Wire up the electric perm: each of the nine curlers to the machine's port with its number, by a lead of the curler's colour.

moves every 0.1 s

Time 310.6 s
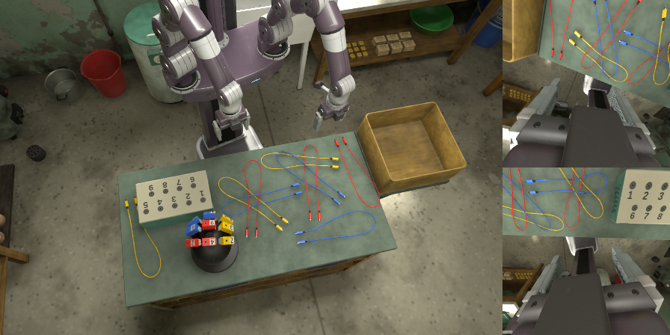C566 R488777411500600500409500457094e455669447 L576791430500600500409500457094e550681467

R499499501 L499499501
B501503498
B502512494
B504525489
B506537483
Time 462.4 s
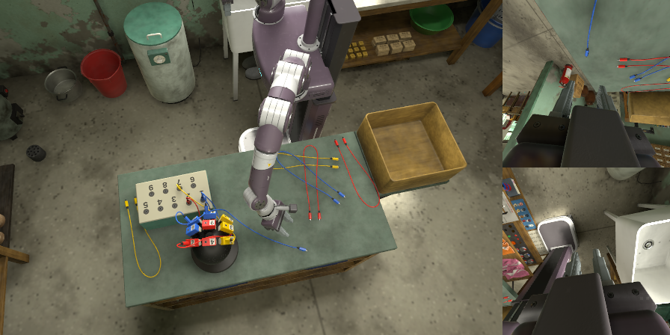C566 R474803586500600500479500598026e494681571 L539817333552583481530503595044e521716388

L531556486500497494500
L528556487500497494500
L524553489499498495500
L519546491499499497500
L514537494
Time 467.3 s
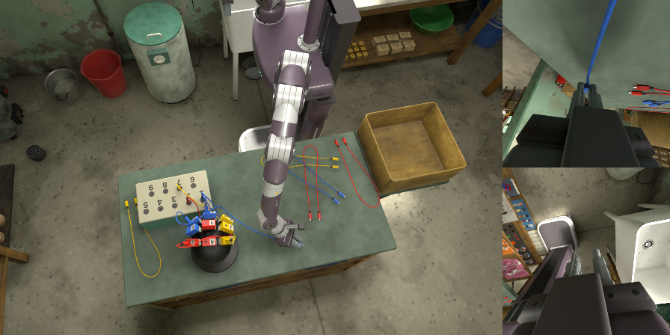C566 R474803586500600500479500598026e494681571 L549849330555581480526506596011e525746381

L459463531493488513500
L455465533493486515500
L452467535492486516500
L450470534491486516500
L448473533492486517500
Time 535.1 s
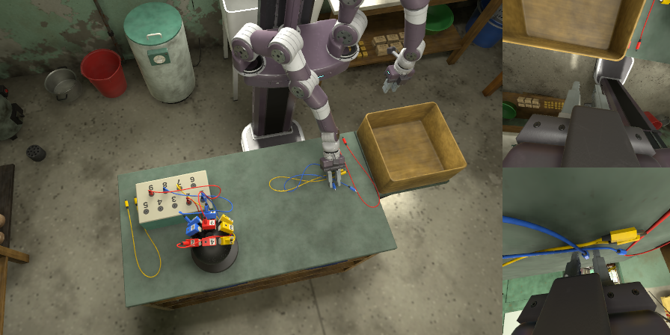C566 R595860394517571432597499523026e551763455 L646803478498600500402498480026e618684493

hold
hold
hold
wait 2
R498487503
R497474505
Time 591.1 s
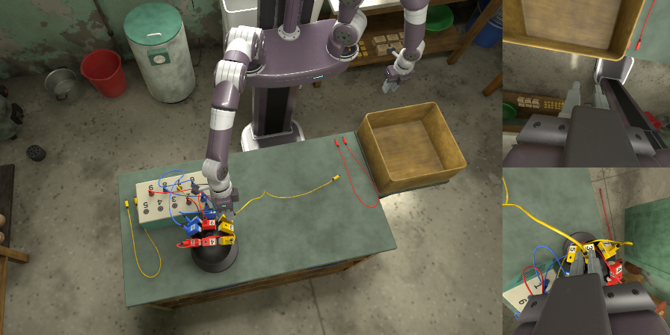C566 R487799339517592464508462408011e488709419 L646803478498600500402498480026e618684493

hold
hold
hold
hold
R499500499
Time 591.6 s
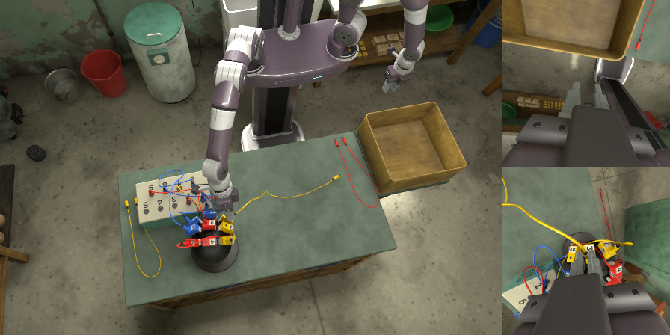C566 R487799339517592464508462408011e488709419 L646803478498600500402498480026e618684493

R498502498500501500500
R498503497
R498503497
R498503497
R497503498
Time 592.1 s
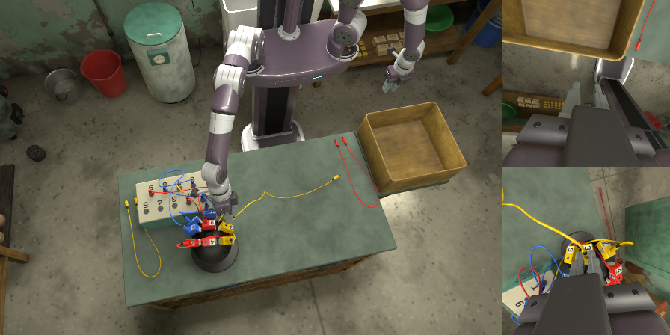C566 R486801337517592464507463407011e487712417 L646803478498600500402498480026e618684493

R497503499
R497502499
R497502499
R498501500
R498501500
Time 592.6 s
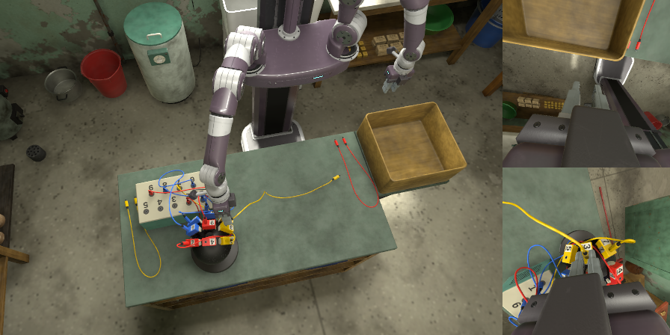C566 R485802336517592464507463408011e486714416 L646803478498600500402498480026e618684493

R498501500
R498501500
R498502500
R497503500500500501500
R496504499
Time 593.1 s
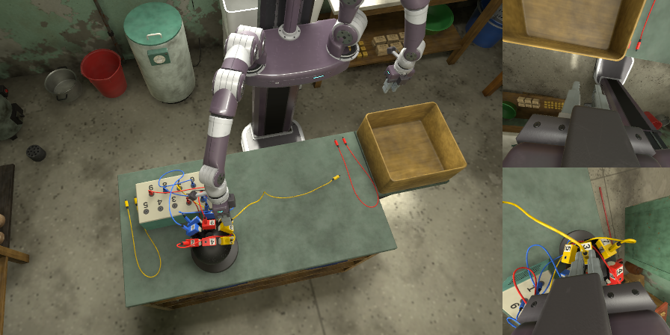C566 R485803336517592464507462408011e486716416 L646803478498600500402498480026e618684493

R496504499
R495503499
R495504499
R494504499
R494505499
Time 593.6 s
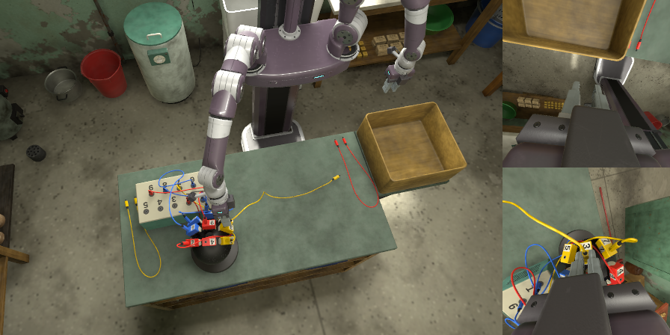C566 R484804335517592464507463408011e485717415 L646803478498600500402498480026e618684493

R494505499
R494505499
R494506498
R493507498
R492508497
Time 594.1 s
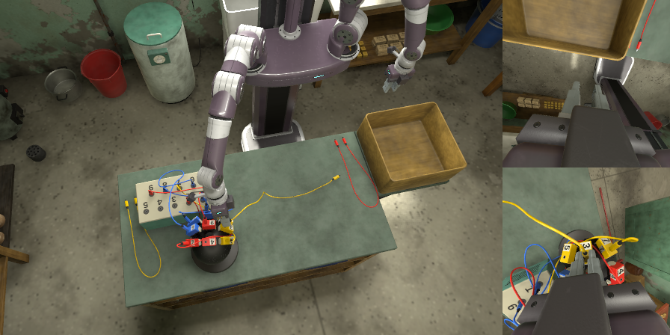C566 R484804335518592464507462408011e485718415 L646803479498600500402498480026e618684493

R491509497
R497502499500500500500
R497502499500501501500
hold
hold
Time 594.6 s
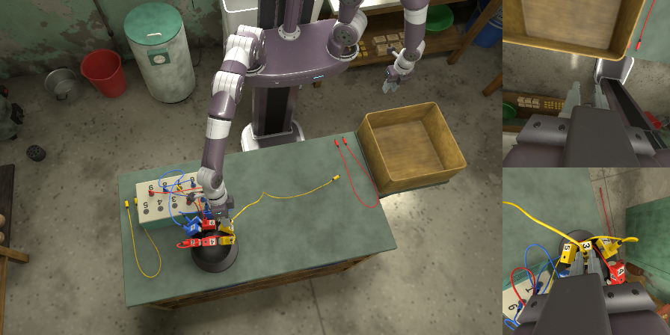C566 R484804335518592464507463407011e485718415 L646803478498600500402498480026e618684493

hold
hold
R496502500500501501515
R497502500
hold
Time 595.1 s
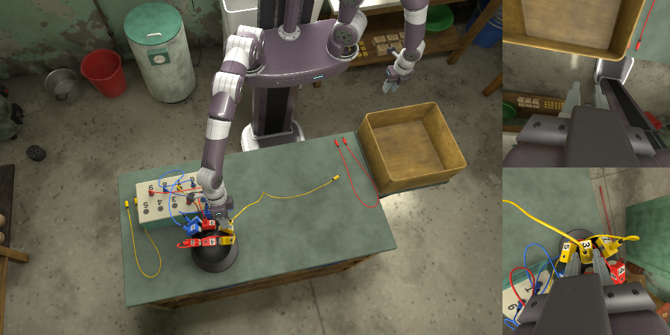C566 R483805335517592464507463407026e485718415 L646803478498600500402498480026e618684493

R500497502500500501500
R500487507
R499475512
R501464519500502499500
R506459526502505496500
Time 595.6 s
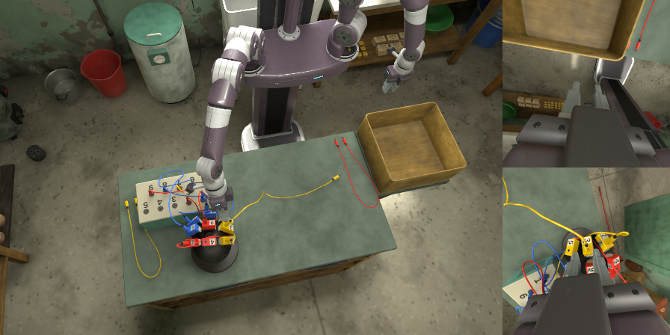C566 R483794340517592464504463407026e486708420 L646803478498600500402498480026e618684493

R514461531506513490500
R523468533510520485500
R530480532513523483500
R534491529515524483500
R537501527516524483500
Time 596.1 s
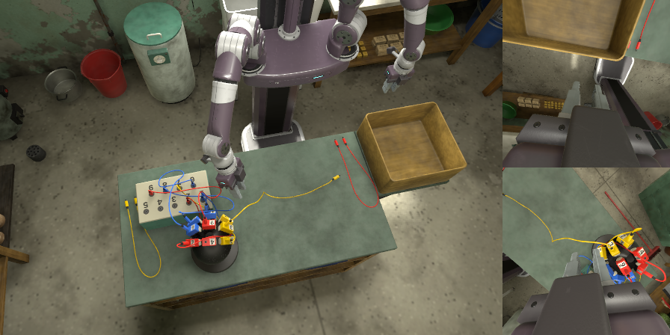C566 R497782356529592474461486409026e490693430 L646803478498600500402498480026e618684493

R539507526516524484500
R541512525517524485500
R542515524518524486500
R543519523519525487500
R543522521520524489500
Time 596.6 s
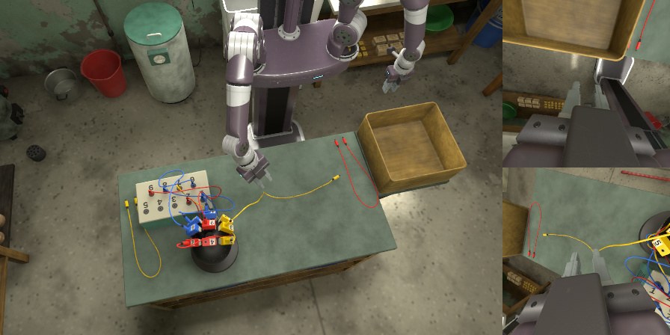C566 R519790369543589487426526438026e496693430 L646803478498600500402498480026e618684493

R544525521521524490500
R545527520521524490518
R545528520521523492500
R545530520522523493500
R545531519523523494500
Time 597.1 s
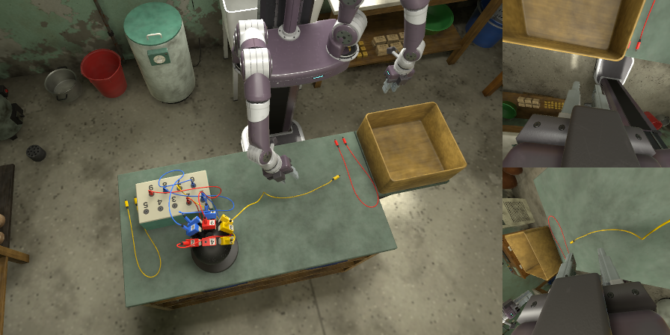C566 R543806379552585501415552490044e506702424 L646803478498600500402498480026e618684493

R544532519523523495500
R544533519523523496500
R544534518524523497500
R543534517524523498500
R542535517524522499500
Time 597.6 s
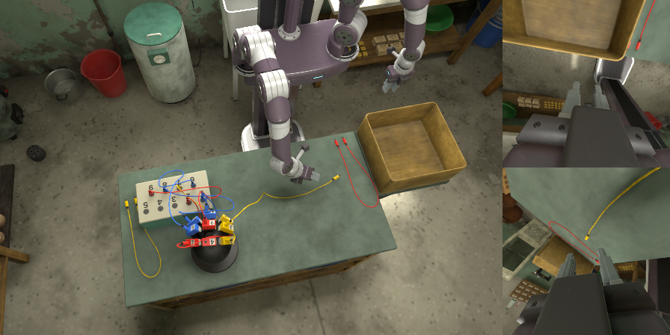C566 R567824389558580515425546547044e520718417 L646803478498600500402498480026e618684493

R541535517524521500500
R541536517525522501500
R539536517525522502500
R536537516524520503500
R532536515522518503500
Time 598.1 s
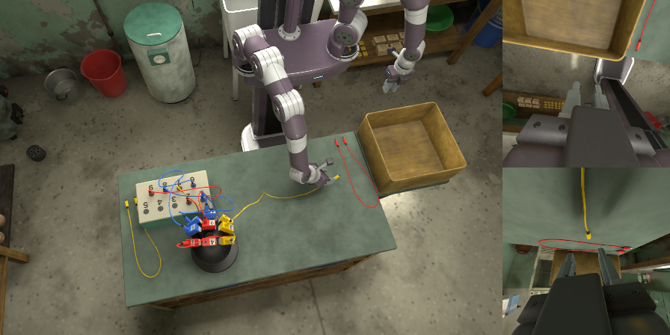C566 R585842397562574526446516583044e533740416 L646803478498600500402498480026e618684493

R526533513518515503500
R519529510510509502500
R512525506
R506515503
hold
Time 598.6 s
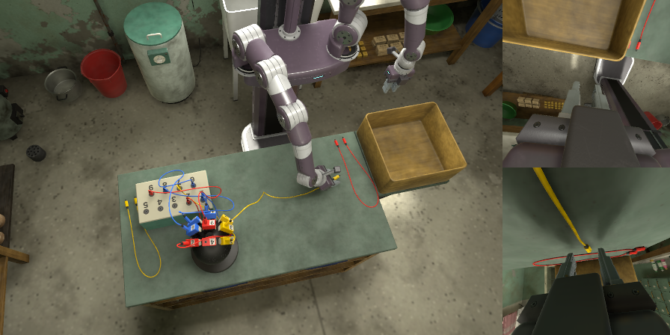C566 R595856401563572530458499591044e538757418 L646803478498600500402498480026e618684493

hold
hold
R500499502500500499485
R502500503500501499500
R503500504500502500500
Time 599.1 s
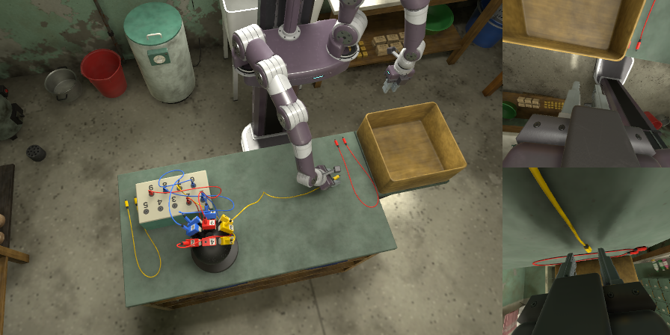C566 R596857402564571529459500591043e538758418 L646803478498600500402498480026e618684493

R503500504500502500500
R504500504500502499500
R504500504500502499500
R504500504500502499500
R503500503
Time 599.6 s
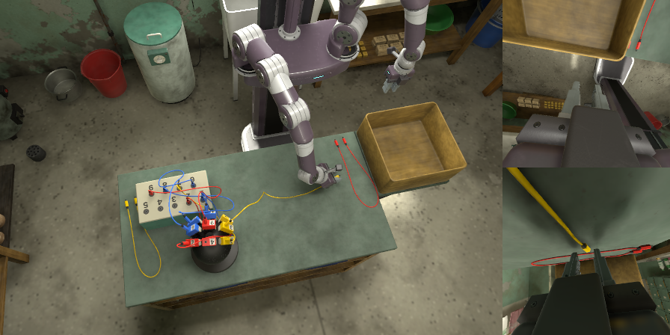C566 R598857404566571526463500593029e540757420 L646803478498600500402498480026e618684493

R501502502
R499503501
R499503500
R499503500
R499504501
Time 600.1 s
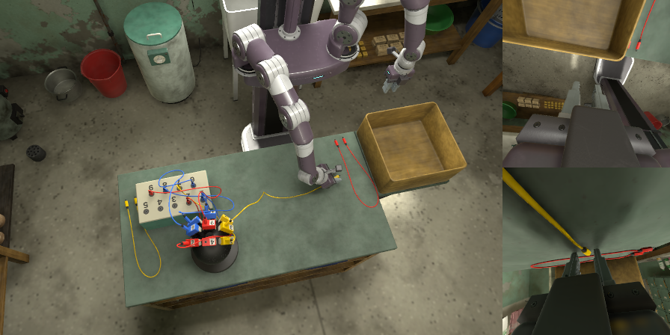C566 R598859404566571527463500593029e540759420 L646803478498600500402498480026e618684493

R499503501
R499503500
R499504500
R499504501
R499499501
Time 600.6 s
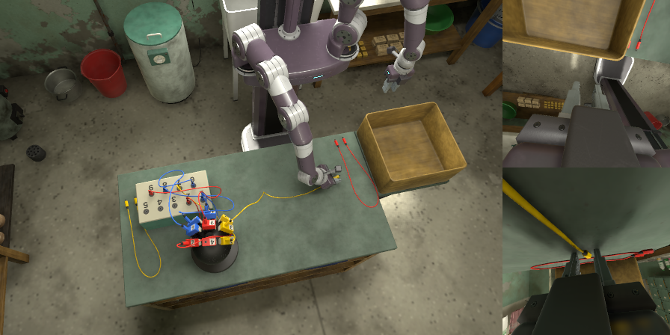C566 R598861404566570527463500593029e540762420 L646803478498600500402498480026e618684493

hold
hold
hold
hold
hold
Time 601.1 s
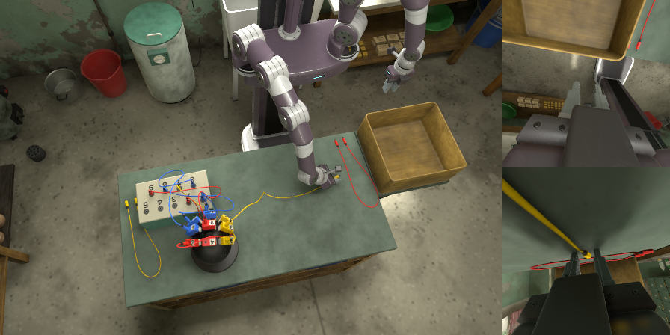C566 R598861404566571526463500593029e540761420 L646803478498600500402498480026e618684493

R499499501500500500471
hold
hold
hold
hold
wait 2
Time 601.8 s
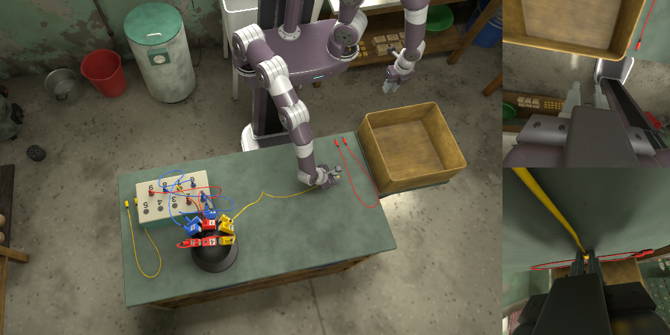C566 R598861404566571526463500593011e540761420 L646803478498600500402498480026e618684493

R499487501
R499475501
R499465501
R499460501
R499457501
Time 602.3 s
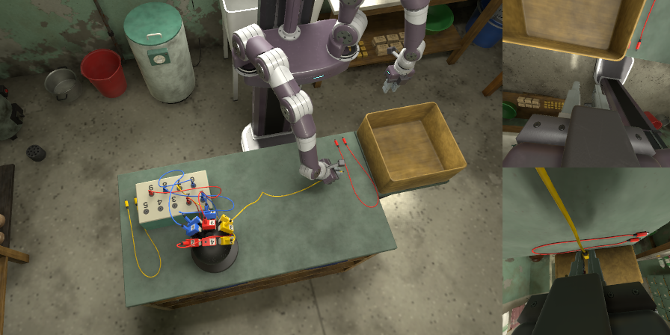C566 R598845404566571526463500593011e541747419 L646803478498600500402498480026e618684493

R499458502
R498463502
R499469502
R499482501
R499493501
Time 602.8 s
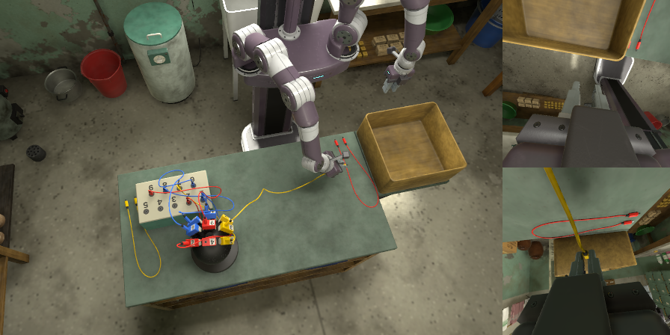C566 R598831404566571526463500593011e540731421 L646803478498600500402498480026e618684493

hold
hold
hold
hold
B500496500
B500487500
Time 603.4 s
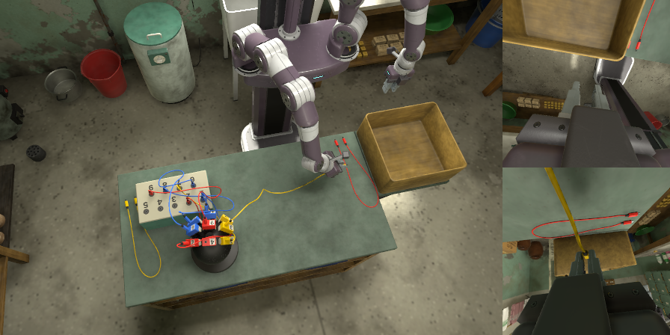C566 R598831404565571526463500593011e539731421 L646803478498600500402498480026e617684493

B500475501
B500463501
B500452502
B501443502
B501439502
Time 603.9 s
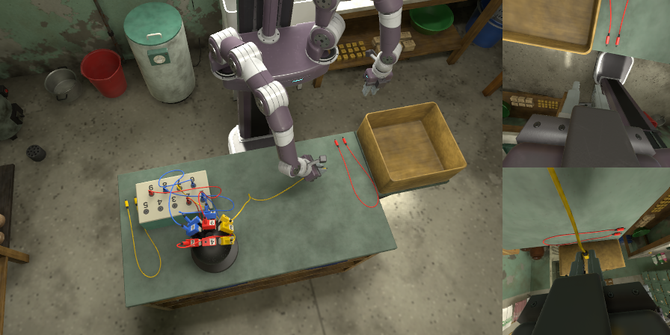C566 R574830399566571527462500593011e518731416 L621803473498600500402498479026e596683489

B500437502
B500437502
B501440502
B501446501
B500454501
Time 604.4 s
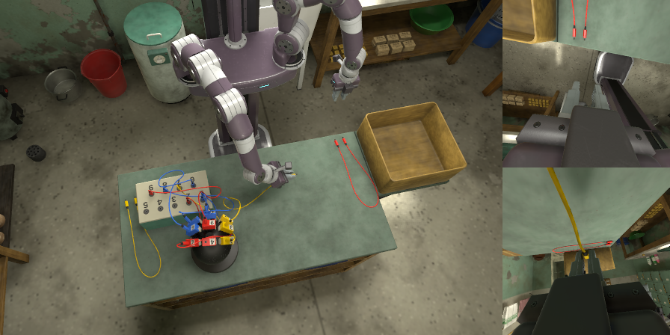C566 R543830392566570527462500592011e488731409 L590803467498600500402498479026e565684482

B500464501
B500476501
B500489500
hold
hold
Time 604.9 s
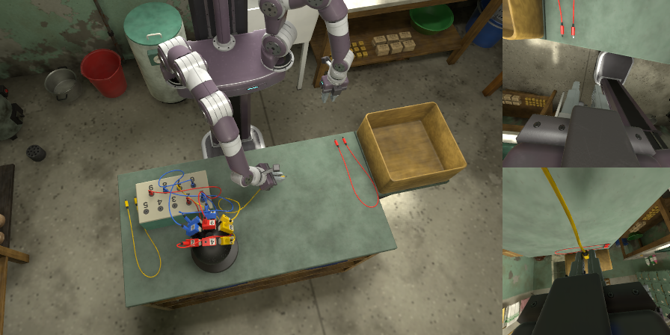C566 R535831390565571527462500592011e477731406 L582803465498600500402498479026e554684480

hold
R498499500
hold
hold
hold
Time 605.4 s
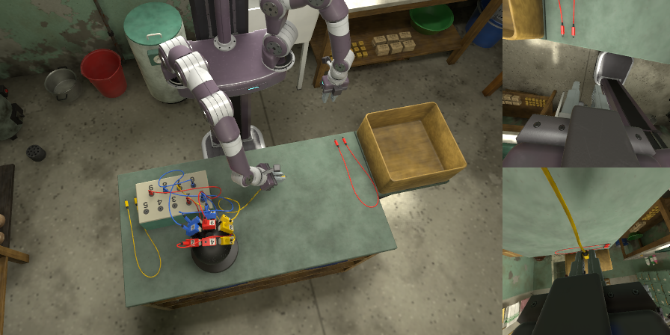C566 R535831390565571527462500592011e477731406 L582803465498600500402498479026e554684480

hold
R495496500499499501500
R489492498497497503500
R485490498493492507500
R484489497489486511500
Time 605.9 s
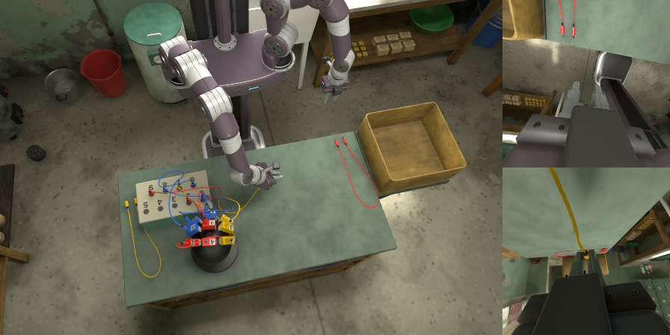C566 R531828389558577527454504589011e476727407 L582803465498600500402498479026e554684480

R481488497485482514500
R477487496482480514500
R474485495481478514500
R473485495481478513500
R471486494480477512500
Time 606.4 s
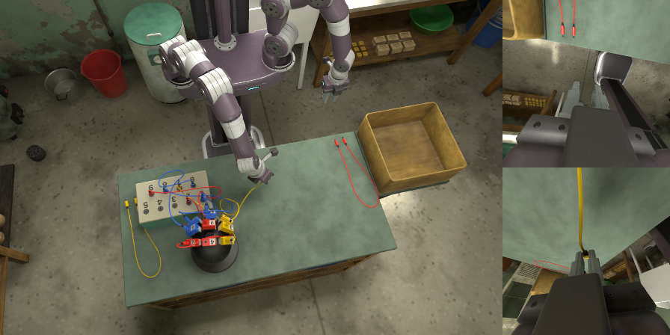C566 R520821386532593516425514565011e477712413 L582803465498600500402498479026e554684480

R470486494479477510500
R468486494478477509500
R467486494478477508500
R466486493478477507500
R464487492478477506500
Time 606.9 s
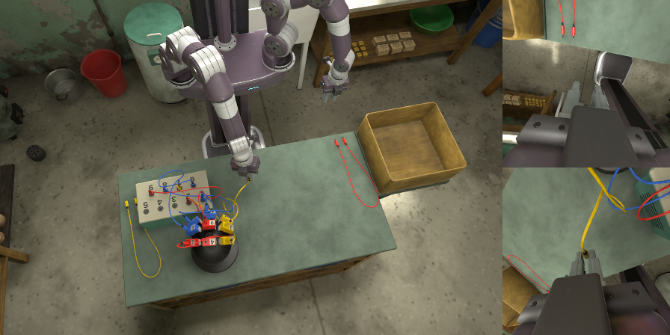C566 R504814382517598487404520520011e472698421 L582803465498600500402498479026e554684480

R464488493479479504500
R463489493479480503500
R458489491478479503500
R452489489477479503500
R448489488477479503500
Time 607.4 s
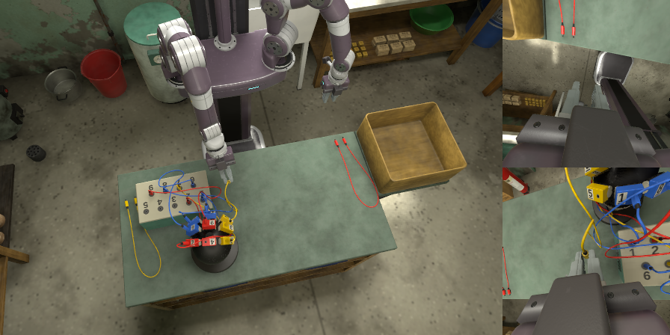C566 R481807376525585454405512470011e459692423 L582803465498600500402498479026e554684480

R444490487477479503500
R444492487480479503500
R445495487483480503500
R449498488488481503500
R456502490492482502500
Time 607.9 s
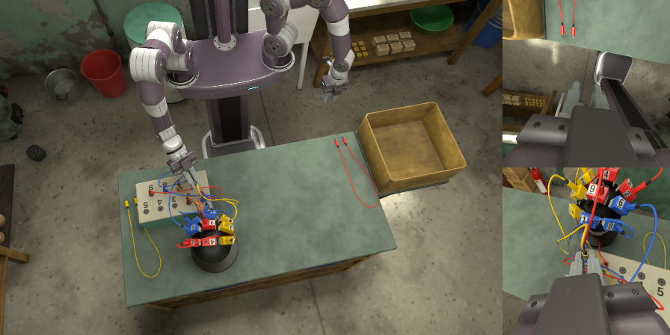C566 R452804368543570443424494436011e432695417 L582803465498600500402498479026e554684480

R463504491496482501500
R468506492498482501500
R472508493500481501500
R474509494501480500500
R476512494503479500500
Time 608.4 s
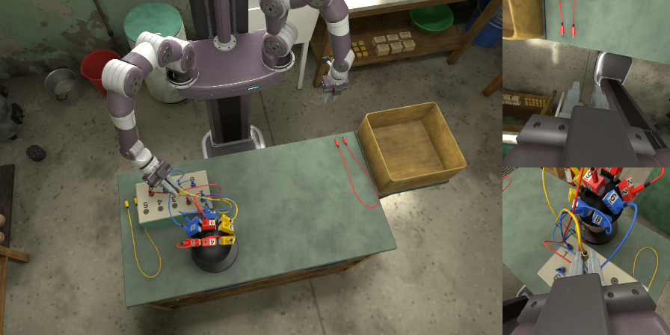C566 R436809364560569461451493413011e412703412 L582803465498600500402498479026e554684480

R479515494504478500500
R483518495504477500500
R486521497505478499500
R491523498504485500500
R495524499
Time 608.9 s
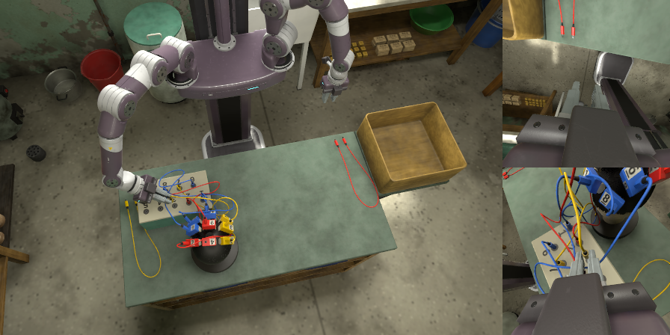C566 R428820361570570489484501401011e404721404 L582803465498600500402498479026e554684480

R499517501
hold
hold
hold
hold
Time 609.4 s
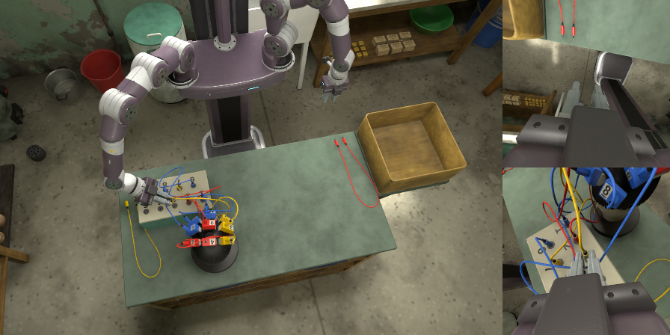C566 R428823361570571489484500401011e404725403 L582803465498600500402498479026e554684480

hold
R500501502
R500503503
R500505503
R500506503
R500506503501501500500
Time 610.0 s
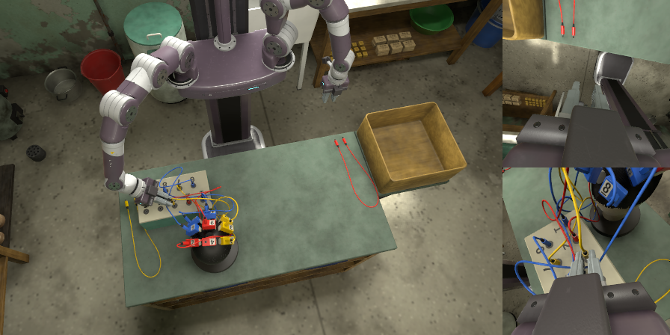C566 R429825361570570489484500401011e404726403 L582803465498600500402498479026e554684480

R500507504
R499507504
R499508504
R498508505
R498507506
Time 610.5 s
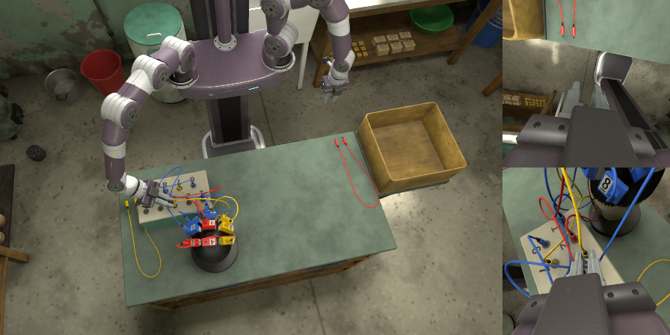C566 R429827360570570488484499401012e403729402 L582803465498600500402498479026e554684480

R498507506
R498508506
R498508507
R498508507
R497508507
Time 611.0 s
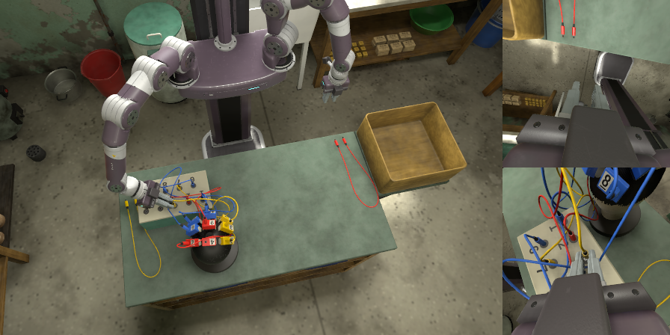C566 R429829360571570487484498401012e403730402 L583803465498600500402498479026e554684480

R497508507
R497509508
R497510508
R498500501500500500500
hold
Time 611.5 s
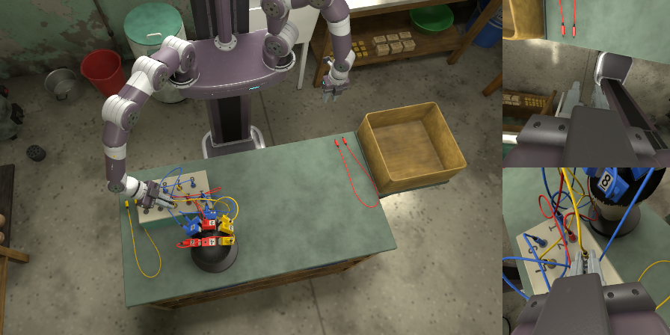C566 R429829360571569487484497401012e403731402 L583803465498600500402498479026e554684480

hold
hold
hold
hold
hold
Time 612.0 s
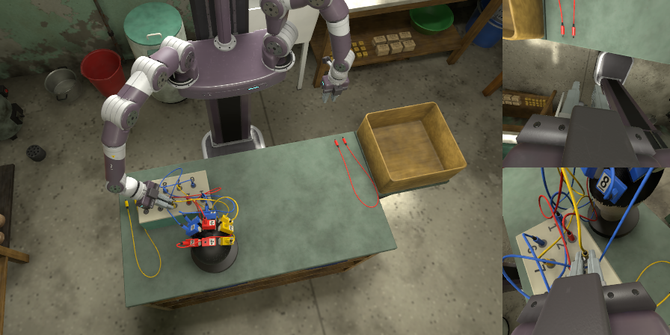C566 R429829359571569487485497401011e403731402 L582803465498600500402498479026e554684480

R499501506503501501500
R500500508505501502500
R500500509505501503500
R501501507
R502502505
